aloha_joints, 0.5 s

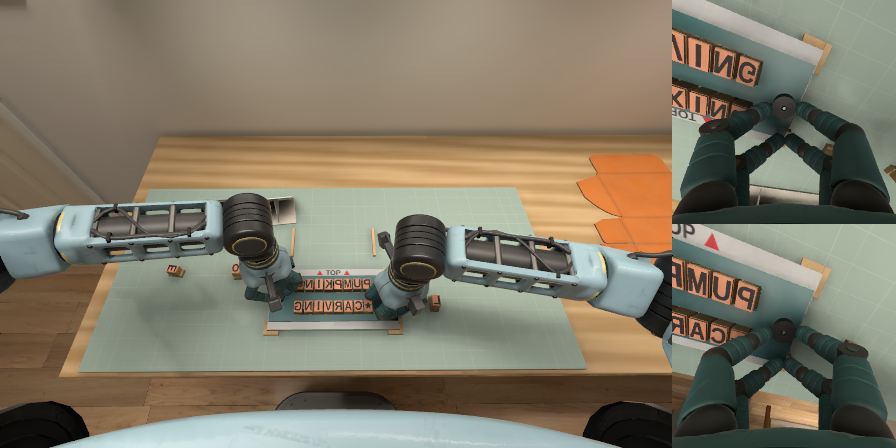R joints 49 43 -83 124 53 -89 149, 318 -109 845, 0 0 -100, 34 -94 0, 22, tips 18 -19 131, 19 19 131, -19 6 127, -19 -9 128. L joints 65 44 -96 118 62 -79 8, 354 120 846, 0 0 -100, -33 94 0, 22, tips 19 19 131, 19 -20 131, -19 -6 127, -19 9 128. Torso joints 744. Base. Head 0 57. Camera 123 0 1431, 54 0 -84, 0 -100 0
[1.133, 0.761, -1.672, 2.064, 1.090, -1.377, 0.134, 0.20, 0.019, 0.019, 0.131, 0.019, -0.020, 0.131, -0.019, -0.006, 0.127, -0.019, 0.009, 0.128, 0.848, 0.753, -1.442, 2.161, 0.931, -1.548, 2.609, 0.20, 0.018, -0.019, 0.131, 0.019, 0.019, 0.131, -0.019, 0.006, 0.127, -0.019, -0.009, 0.128, 0.744, 0.000, 0.000, 0.000, 0.000, 1.001]

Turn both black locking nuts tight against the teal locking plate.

[1.001, 0.826, -1.558, 2.138, 1.022, -1.440, 1.277, 0.25, 0.019, 0.022, 0.131, 0.019, -0.023, 0.131, -0.019, -0.019, 0.130, -0.019, 0.020, 0.130, 1.037, 0.787, -1.601, 2.127, 1.028, -1.435, 1.451, 0.24, 0.018, -0.021, 0.131, 0.019, 0.022, 0.131, -0.019, 0.019, 0.130, -0.019, -0.019, 0.130, 0.744, 0.000, 0.000, 0.000, 0.000, 1.001]
